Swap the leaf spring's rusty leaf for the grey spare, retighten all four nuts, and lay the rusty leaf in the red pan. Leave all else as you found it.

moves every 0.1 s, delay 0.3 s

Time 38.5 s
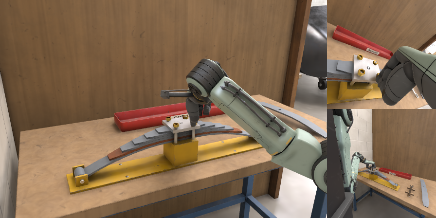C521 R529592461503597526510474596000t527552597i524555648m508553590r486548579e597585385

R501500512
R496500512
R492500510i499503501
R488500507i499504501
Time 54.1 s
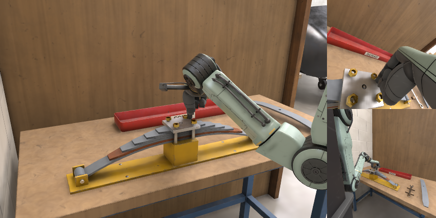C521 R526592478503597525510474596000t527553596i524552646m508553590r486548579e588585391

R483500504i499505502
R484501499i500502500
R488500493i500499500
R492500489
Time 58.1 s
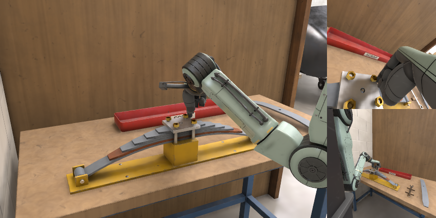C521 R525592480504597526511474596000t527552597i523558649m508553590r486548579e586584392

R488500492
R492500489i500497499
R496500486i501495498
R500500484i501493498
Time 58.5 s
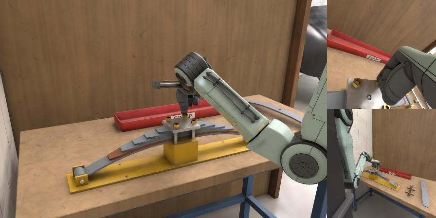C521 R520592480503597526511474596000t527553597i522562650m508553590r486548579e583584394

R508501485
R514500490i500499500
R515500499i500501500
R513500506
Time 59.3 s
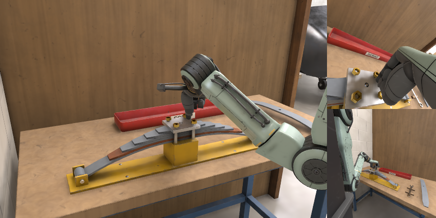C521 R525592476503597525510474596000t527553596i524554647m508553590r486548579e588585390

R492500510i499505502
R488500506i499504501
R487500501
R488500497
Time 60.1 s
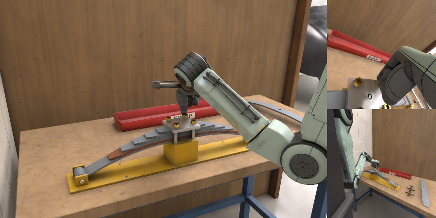C521 R520592480503597526511474596000t527553596i522563650m508553590r486548579e583584394

R513500484i500497499
R522499492
R522500505
R517500513
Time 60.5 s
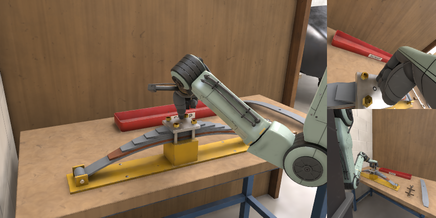C521 R520592473503597526510474596000t527553596i523557649m508553590r486548579e586585391

R509500510i500501500
R503500503
hold
Ri500498500
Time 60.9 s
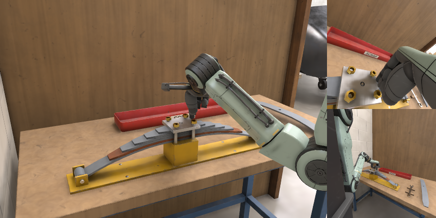C521 R528592476503597525510474596000t527553596i523557649m508553590r486548579e590585389

R500499500
R499493501
R499486501500498500500i500501501
R499487501499494500500
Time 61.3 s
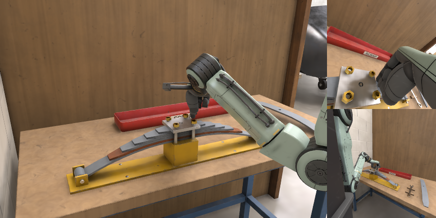C521 R528591476503597526510474596000t527553596i523556648m508553590r486548579e590585389

R498493502497490500500
R497497503495485500500
R496499504494480500500
R495499505494476500500
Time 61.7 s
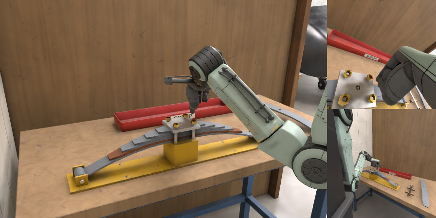C521 R527587477501597524502476597000t527553597i523557649m508553590r486548579e589585391

R494499505494474499500
R494498505494474498500
R494498505494475498500
R494499504494477498500
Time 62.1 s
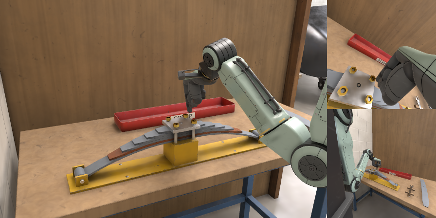C521 R525587478496599514468486594000t527553597i523557649m508553590r486548579e589585393

R494499504495479497500
R496499503497484498500
R498499502498490499500
hold
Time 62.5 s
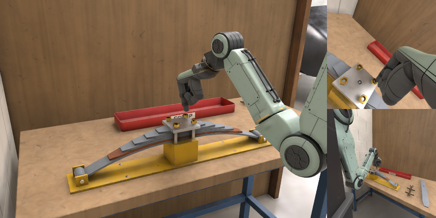C521 R522586480497600504436495577000t527553597i523557649m508553590r486548579e585583402

R500500499499499500500
hold
hold
R500500501
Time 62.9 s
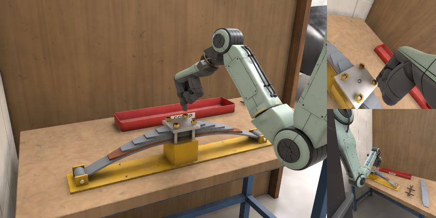C521 R522586480498600502429497571000t527553597i523557649m508553590r486548579e584583404

Rt500502507i498511503
Rt497491534i496531505
Rt494462551i496553502
Rt493440541i498552498
Rt496447518
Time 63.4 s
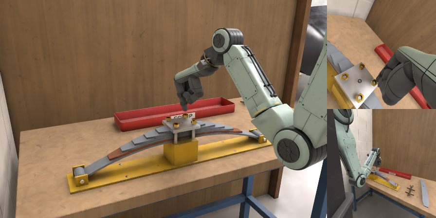C521 R522586480498600502429497571000t527554601i522563651m508553590r486548579e584583405

Rt498469501i500522495
Rt499487498
hold
hold
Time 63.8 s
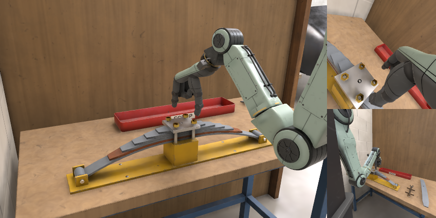C521 R522586480498600502429497571071t520496649i519618650m508553590r486548579e584583405

Rt500502501i500498501
Rt500506501i500495501
Rt500509501i500492501
Rt500511501i500490501
Rt500508500i500490500
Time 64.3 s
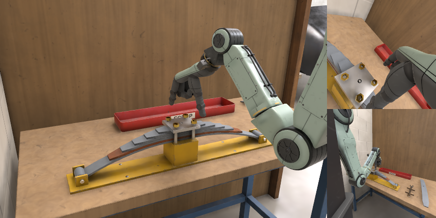C521 R522586480498600502429497571081t519489648i519623649m508553590r486548579e584583405

Rt500506500i500490500
Rt500503498i500490500
Rt500503498i500490495
Rt500506500i500489489
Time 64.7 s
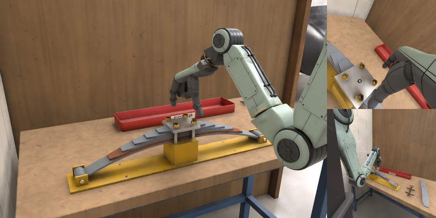C521 R522586480498600502429497571061t519501651i520610650m508553590r486548579e584583405

Rt500508499i502490484
Rt500509495i502491485
Rt501510488i502491492
Rt502511482i502491497
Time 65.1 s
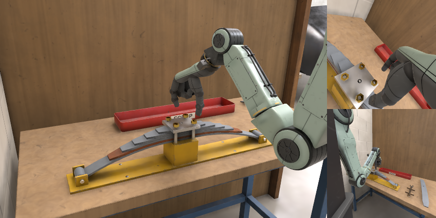C521 R522586480498600502429497571049t519506649i520595642m508553590r486548579e584583405

Rt502510485i501494500
Rt501509492i500495500
Rt500509497i500496500
Rt500508499
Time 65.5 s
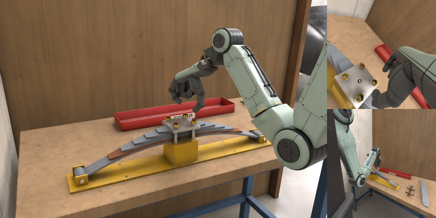C521 R522586480498600502429497571028t521521634i523583631m508553590r486548579e584583405

hold
Ri500499500
hold
Rt500502500
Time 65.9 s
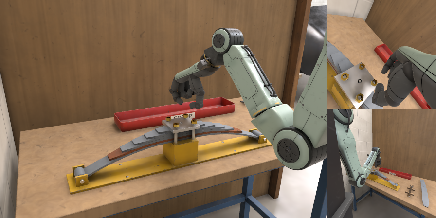C521 R522586480498600502429497571016t522531629i523579631m508553590r486548579e584583405

Rt500499500i500498499
Rt501502499i501496498m500500498r500500498
Rt501500500i500499500m500500501r501500500
Rt500502500i500499500m500500499
Rt500500501i500502501m500500501r500500501
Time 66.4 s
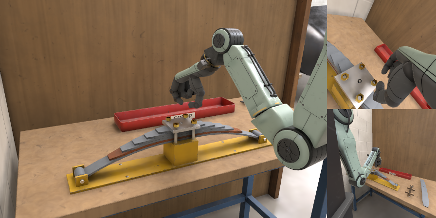C521 R522586480498600502429497571013t522533628i523577630m508553589r486548579e584583405

hold
R500501500
R500507500
R499513500
R500516499
R500516499
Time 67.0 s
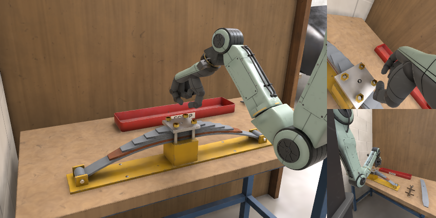C521 R522586480498600502429497571012t522534629i524578630m508552589r486548579e585583404

R500514500
R500511500
R500506500
hold
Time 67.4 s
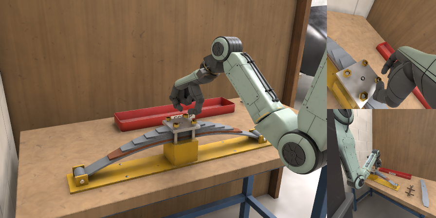C521 R522593480498600502429498571012t522534629i524578630m508552589r486548579e587584400

R500500500
hold
Rt500502500i500498500
Rt500505500i500495500
hold
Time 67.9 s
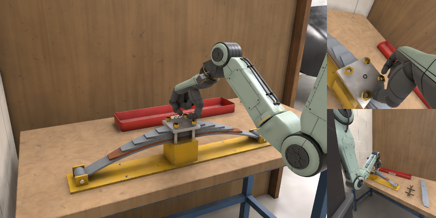C521 R522596480498600502429497571012t522534629i524578630m508552589r486548579e587584400

Ri501495500
Rt500497499i501495500
Rt500497499i501495500
Rt500500499i500499499
Rt500505499i500497498m500500498r500500498
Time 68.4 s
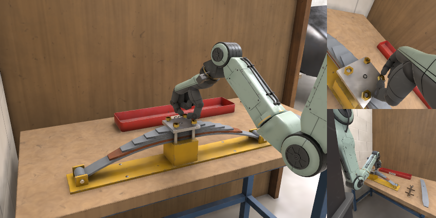C521 R522595480498600502429497571005t522538629i524572631m508552589r486548579e587584399

Rt501508497i501495496m500500496r500500496
Rt501508497i501493497
Rt501508497i502492497m500500496r500500496
Rm500500496r500500497
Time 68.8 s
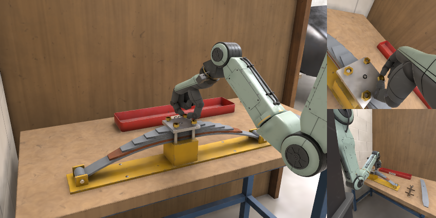C521 R521595480498600502429497571005t522537628i524570630m508553588r486549578e587584400

Rt500508497i501491496m500500496r500500497
Rm500500496r500501497
Rm500500496r500501497
hold
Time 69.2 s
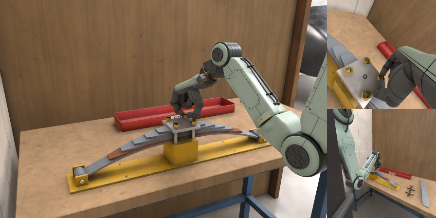C521 R522595480498600502429497571004t523539628i525569631m508553583r486549573e587584400

Rm500500497r500501497
hold
Rm500501498r500501498
R500497500
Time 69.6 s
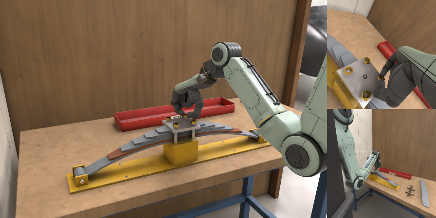C521 R522595480498600502429497571004t522539628i524570631m508553579r486550570e587584400

R500495500
R499495499500504499500
R497496498500510499500
R495498497500517500500
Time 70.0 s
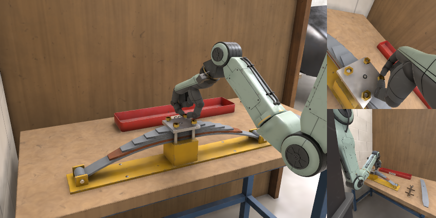C521 R521595480498600502429497571004t522539628i524570631m508554576r486551568e587584400

R495500497500521500500
R494500496501523500500
R494500496501522500500
R495502497500519500500
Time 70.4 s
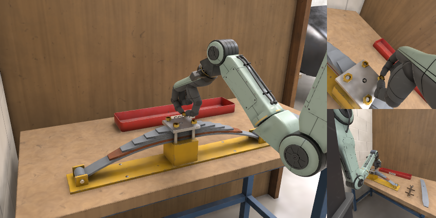C521 R520593479499600502444498583004t522539628i524570631m508554576r486551568e586584399

R496504498500514500500
R498507499500507499500
R500509500
R500506500500500500500
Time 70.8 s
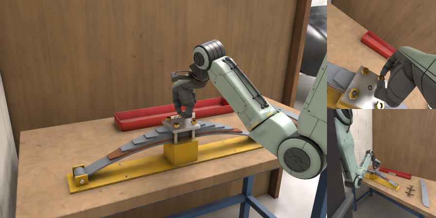C521 R518594478499600503473497596004t522539628i524570631m508554576r486551568e583584398

hold
hold
Rt501506498i501493496r500501500
Rt500502499i500498499
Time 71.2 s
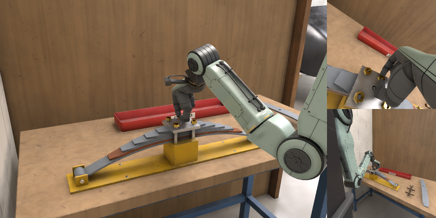C521 R518597478500600503476497597004t522539628i524570631m508554576r486551568e583584397

Rt500499500i500501500r500499500
Rr500499500
Rt500499500i500501500
Rt500499500i500501500
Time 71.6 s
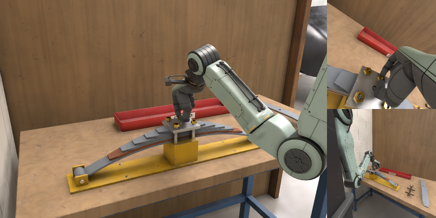C521 R518597478500600503476497597005t522538628i524570631m508554576r486551568e583584397

Rt500497500i499503500
Rt500494501i499508500m500499504r500499503
Rt501496500i499509500m500499508r500499506
Rt500499500i499508500m500498509r500498508
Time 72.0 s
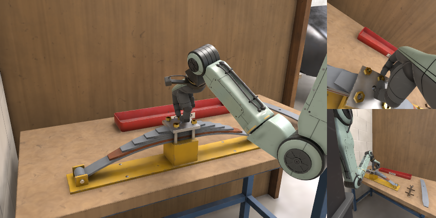C521 R518597478500600503476497597008t522536628i524572631m508554576r486550568e584584397

Ri500502500m500500507r500499507
Rt500501500i500498500m500500505r500499506
R500499500
R500492500m500500502r500500502
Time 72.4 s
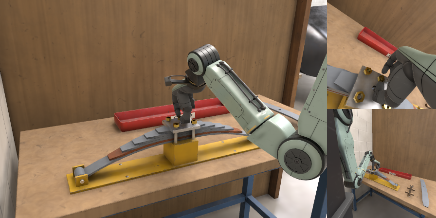C521 R518597478500600503476497597015t522533629i523581631m508552586r487548576e583584397

R500486500500499500500t500501500
R497487499500496500500t500502500
R494493498500492500500
R490497497500486500500t500501500
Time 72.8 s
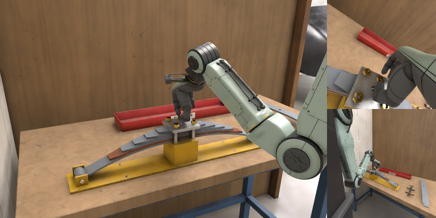C521 R518594478500600503476497597013t522533629i523578631m508552589r487548579e582583398

R486499495500480500500
R484500494500477500500
R484500494500477501500
R487501495499482501500
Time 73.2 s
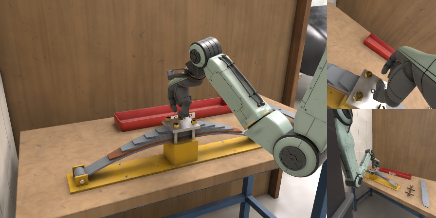C521 R513592476500600503456497590012t522535629i523578631m508552589r487548580e582583399

R491503496499487500500
R495508498500493500500
R498511500
R500508499
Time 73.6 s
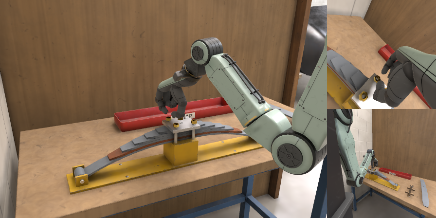C521 R507592474499600502433498574011t522535629i523578631m508552589r487548580e581583401

hold
R500500500
hold
Rt500501500i500498500
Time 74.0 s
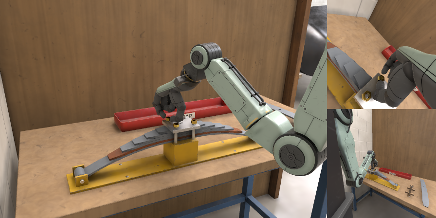C521 R507595474499600502431498573011t522535629i523578631m508552589r487548580e582583400

Rt500504500i501495500
Ri501495500
Ri501495500
Rt500497500i500495500
Rt500497500i500495500
Rt500499500i500499500
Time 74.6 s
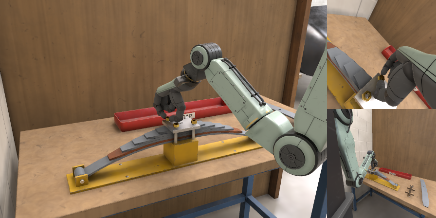C521 R507595474499600502431497573006t522538629i524573631m508552589r487548580e582583400

Rt501504498i501498498m500500499r500500499
Rt501507497i501495496m500500496r500500496
Rt501508497i501493496
Rm500500496r500500496
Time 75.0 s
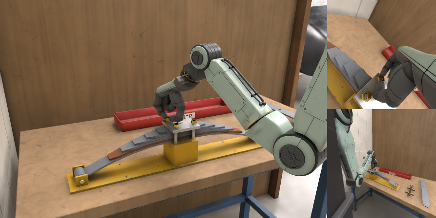C521 R507595474499600502431497573006t522536629i524570631m508552589r487548579e582583400

Rt500508498i501492497m500500496r500500497
Rm500500496r500500497
Rt501508497i502491496m500500496r500501497
Rt501508497m500500496r500501497
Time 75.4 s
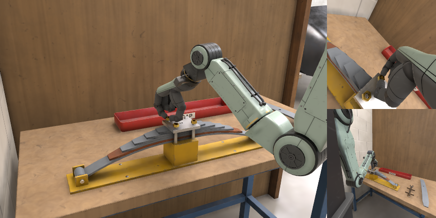C521 R507595474499600502431497573004t522538628i524569630m508552584r487548574e582583400

hold
Rm500501497r500501497
hold
hold
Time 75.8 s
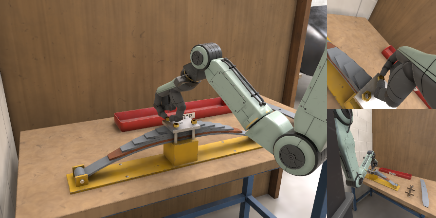C521 R507595474499600502431497573003t522538628i525569631m508552579r487549571e582583400

R500497500m500501499r500502498
R501495500
R505495502500504500500
R509497503500509500500
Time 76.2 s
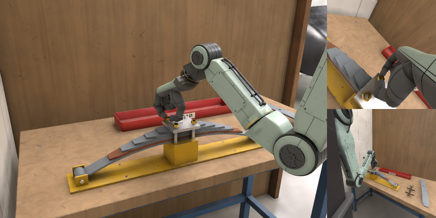C521 R507595474499600502431497573004t522538628i525569631m508553577r486551568e582583400

R511500504500511500500
R510503504500510500500
R506507502500506500500
R502509500
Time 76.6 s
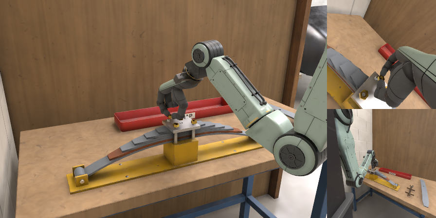C521 R510594475499600502440497580004t522538628i525569631m508554576r486552567e583583400

R500506500
R500502500
hold
hold
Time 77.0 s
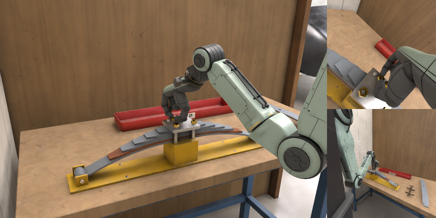C521 R512597476499600502444497583004t522538628i525569631m508554576r486552567e584584398

Rt501504498i501496498
R500500500500501500500t500500499i500499500
Rt500499500i500501500
Rt500499500
Rt500499500i500501500
Rt500499500i500501500
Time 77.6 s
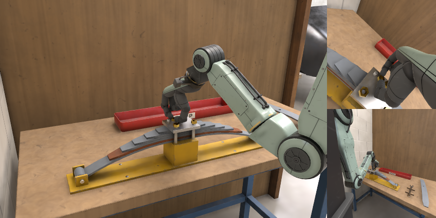C521 R512597476499600502445497583005t522538628i525569631m508554576r486552567e584584398

Rt500495500i499506500m500500501r500500501
Rt500494500i498509499m500499506r500498505
Rt500497500m500498509r500499506
Rt500501500i499503500m500498509r500499506
